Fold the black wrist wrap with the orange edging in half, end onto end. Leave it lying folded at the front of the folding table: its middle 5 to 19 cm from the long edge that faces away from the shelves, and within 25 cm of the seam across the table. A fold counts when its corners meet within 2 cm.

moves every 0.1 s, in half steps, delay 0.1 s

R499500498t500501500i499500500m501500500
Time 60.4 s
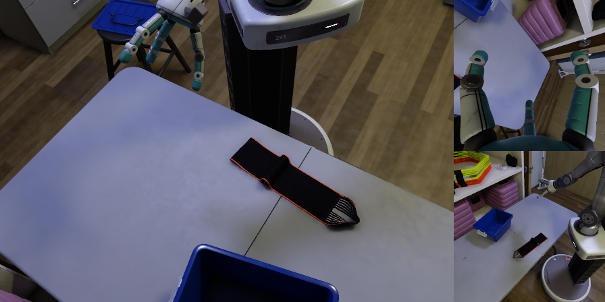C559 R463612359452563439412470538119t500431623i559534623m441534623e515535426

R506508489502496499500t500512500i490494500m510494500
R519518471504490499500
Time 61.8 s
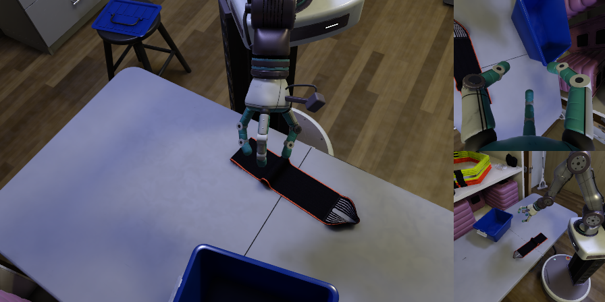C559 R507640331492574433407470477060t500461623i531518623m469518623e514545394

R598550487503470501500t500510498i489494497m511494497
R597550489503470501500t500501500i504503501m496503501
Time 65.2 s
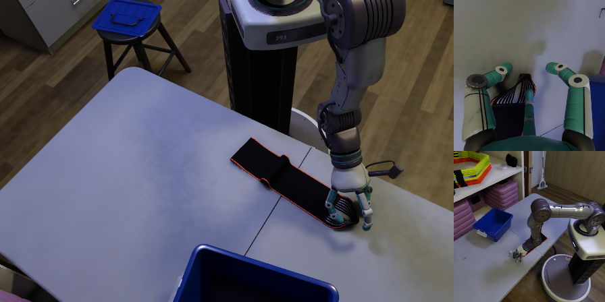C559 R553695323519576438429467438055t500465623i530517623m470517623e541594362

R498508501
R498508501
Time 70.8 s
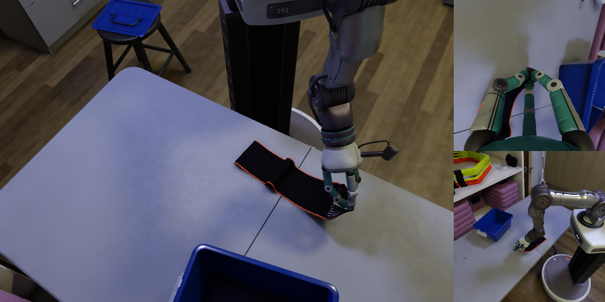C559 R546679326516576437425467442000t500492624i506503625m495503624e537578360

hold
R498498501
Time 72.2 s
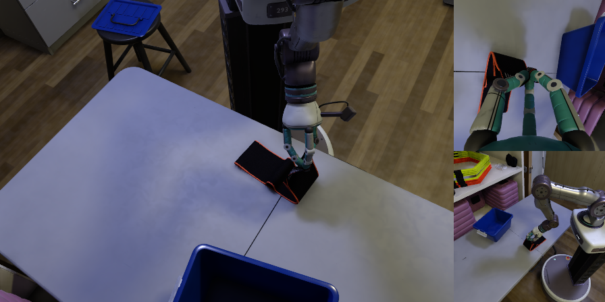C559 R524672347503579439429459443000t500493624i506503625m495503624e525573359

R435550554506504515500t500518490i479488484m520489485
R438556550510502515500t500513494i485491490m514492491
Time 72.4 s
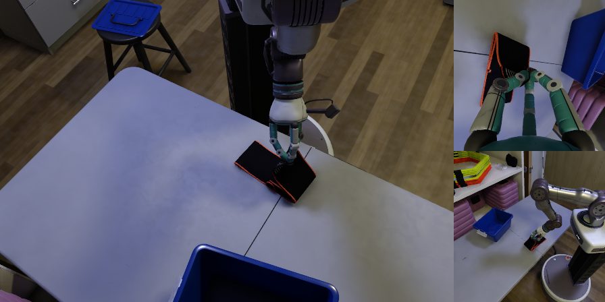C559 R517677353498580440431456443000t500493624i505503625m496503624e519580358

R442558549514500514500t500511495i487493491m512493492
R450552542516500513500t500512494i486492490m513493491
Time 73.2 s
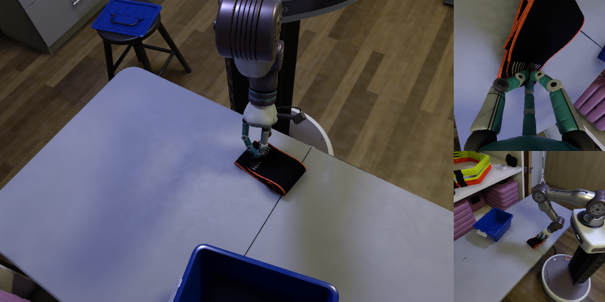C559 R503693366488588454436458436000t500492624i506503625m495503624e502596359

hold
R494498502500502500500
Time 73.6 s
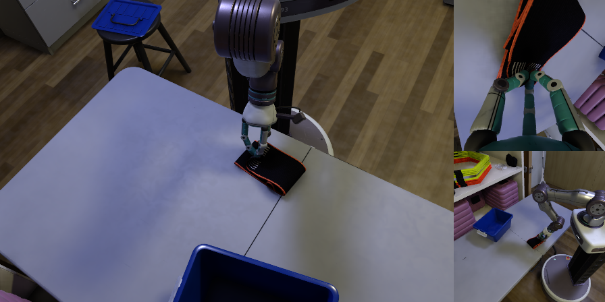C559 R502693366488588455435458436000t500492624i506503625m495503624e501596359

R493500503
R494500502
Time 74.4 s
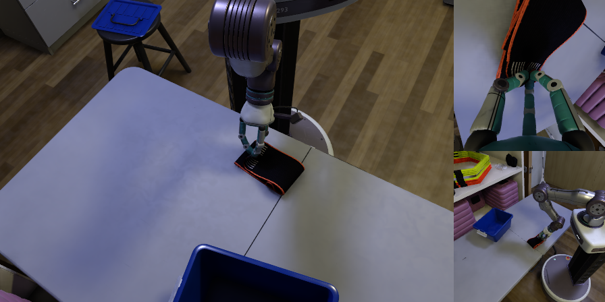C559 R501693367487588455434458437000t500492624i506503625m495503624e499596360

R500488500t500479500i519511499m480511500
R500482500t500476499i524514499m476514499
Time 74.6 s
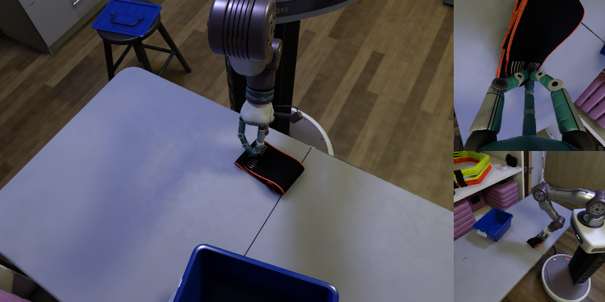C559 R501692367487588455434458437003t500490623i506504623m493504623e499595360

R496474500500502500500t500478499m478512500
R489466500t500489499m488507499
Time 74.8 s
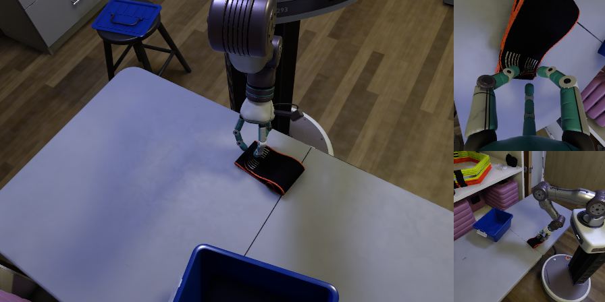C559 R501689367487588455434458437039t500473624i522513624m478513624e499594359

R479466496501502502500
R470474490501504504500m498501500
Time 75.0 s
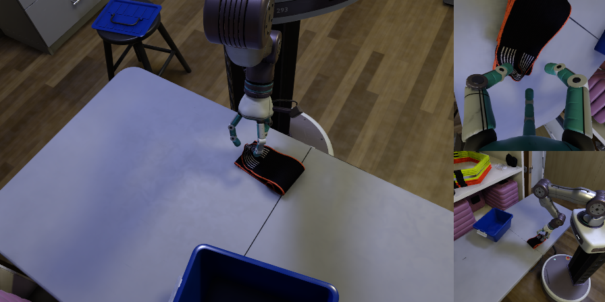C559 R499686367486588455434458438054t500466623i529517623m471517623e498590360

R464496491500504504500
R464516491500504504500
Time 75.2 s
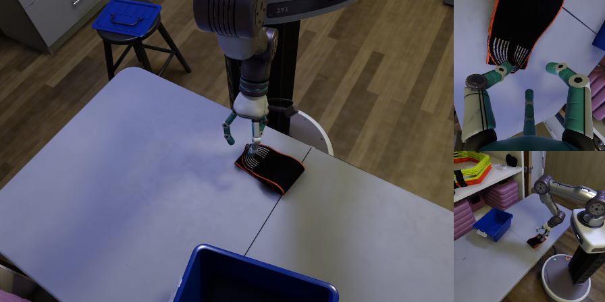C559 R496683365484588456433457439056t500465623i530517623m470517623e496585361

R474530495501504502500
R486536501
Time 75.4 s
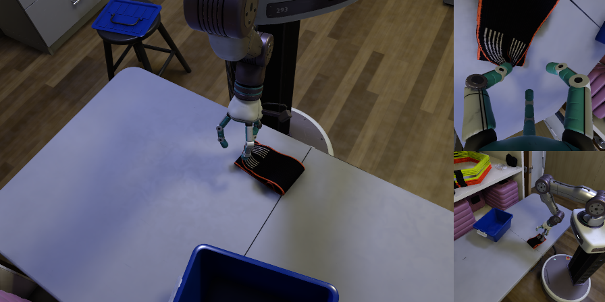C559 R492686364482588456433456440056t500465623i530517623m470517623e493586362

R491532506500504500500
R494526507
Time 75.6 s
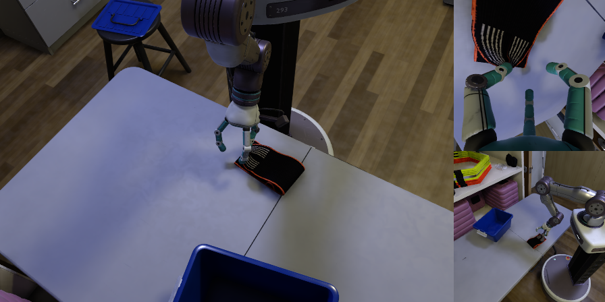C559 R491690365482588457433456440056t500465623i530517623m470517623e491589362

R496518506500502500500
R497510503
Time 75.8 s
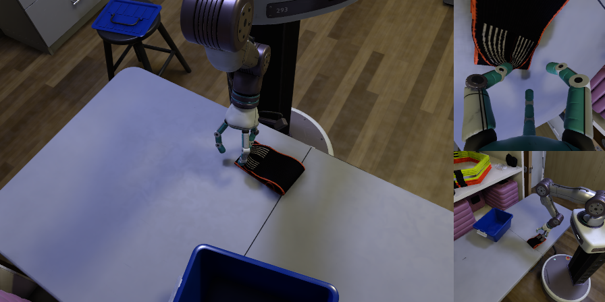C559 R491692365481588457432456441056t500465623i530517623m470517623e490593363

hold
R498502501
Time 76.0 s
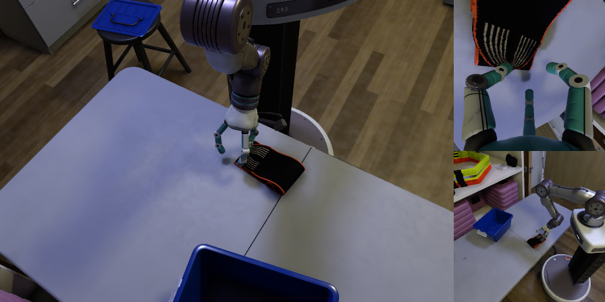C559 R490693366481588457432456441056t500465623i530517623m470517623e490594363

hold
hold
R500492500
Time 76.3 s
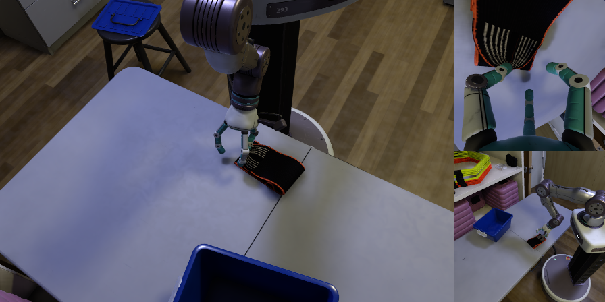C559 R490693366481588457432456441056t500465623i530517623m470517623e490594363

R500482500
R500466500
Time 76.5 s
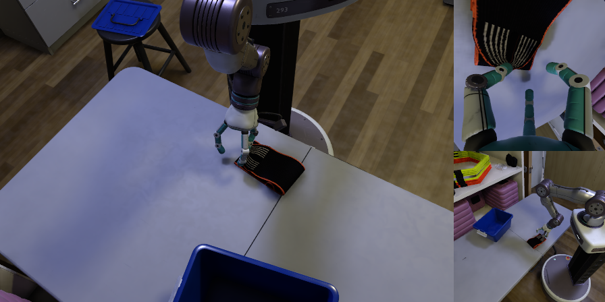C559 R490693366481588457432457441056t500465623i530517623m470517623e490593363

R501448497500498500500
R509430486499490503500
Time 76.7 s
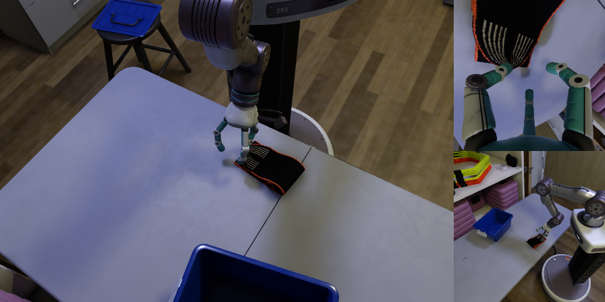C559 R490689365481588457432456441056t500465623i530517623m470517623e490590363

R520422470500482504500
R530430458500474504500
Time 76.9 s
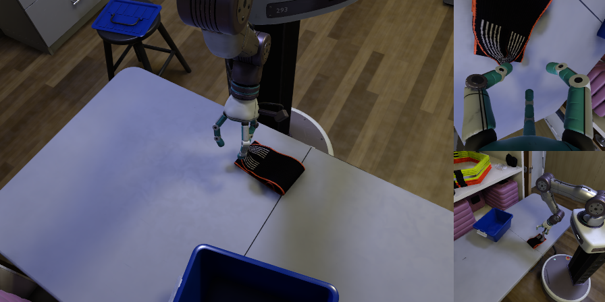C559 R491682364482588456434456439056t500465623i530517623m470517623e491582363

R539444452499468507500
R544452454499466507500
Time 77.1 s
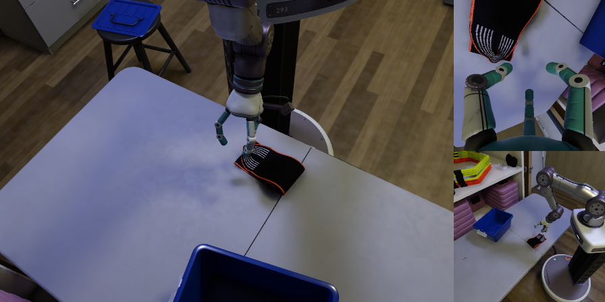C559 R494674360484588455441455433056t500465623i530517623m470517623e496572363

R546454458499468507500
R542460466499472507500
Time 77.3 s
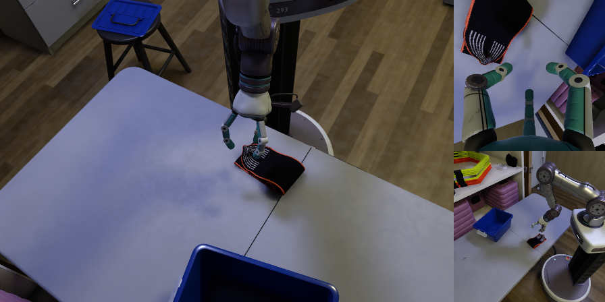C559 R499669355487587452451453427056t500465623i530517623m470517623e502565364

R535466475498476505500
R527474483497482503500
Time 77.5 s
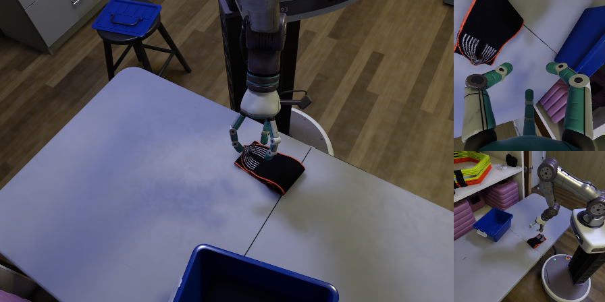C559 R503664351490587451460451422056t500465623i530517623m470517623e507559365

R519482488499488503500
R510492494
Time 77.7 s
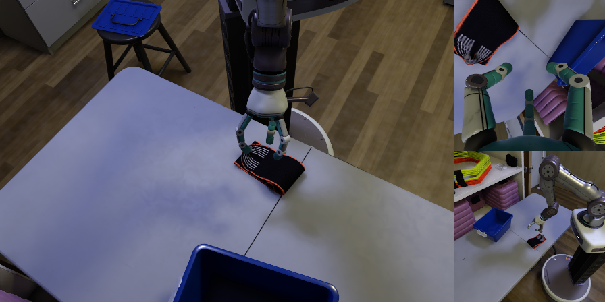C559 R507661349492586450467450420056t500465623i530517623m470517623e510556366

hold
hold
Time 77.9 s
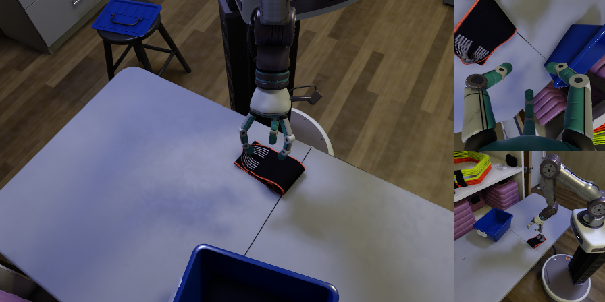C559 R508660348493586450469450419056t500465623i530517623m470517623e511555367

hold
hold
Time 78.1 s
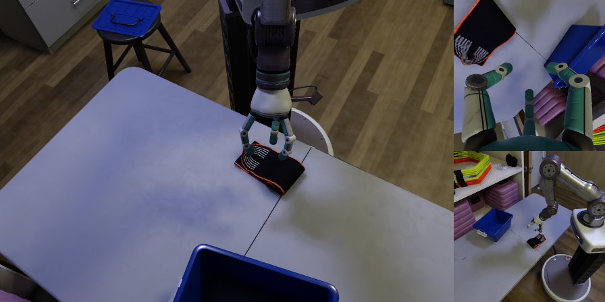C559 R508660348493586449469450419056t500465623i530517623m470517623e511555367

hold
hold
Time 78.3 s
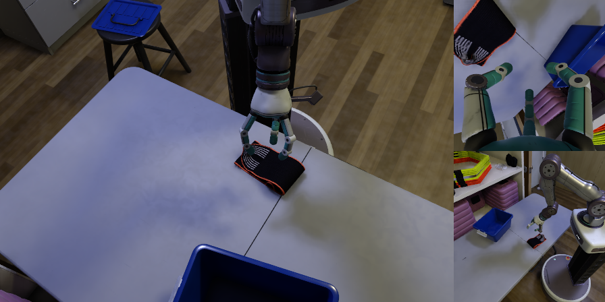C559 R508660348493586449469450419056t500465623i530517623m470517623e511555367

hold
hold
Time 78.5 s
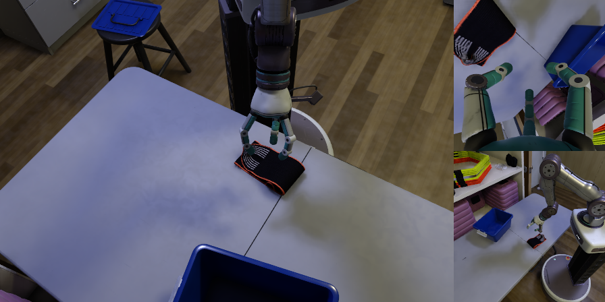C559 R508660348493586449469450419056t500465623i530517623m470517623e511555367

hold
hold
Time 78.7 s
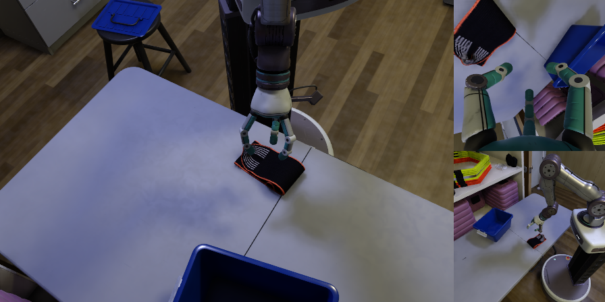C559 R508660348493586449469450419056t500465623i530517623m470517623e511555367

done
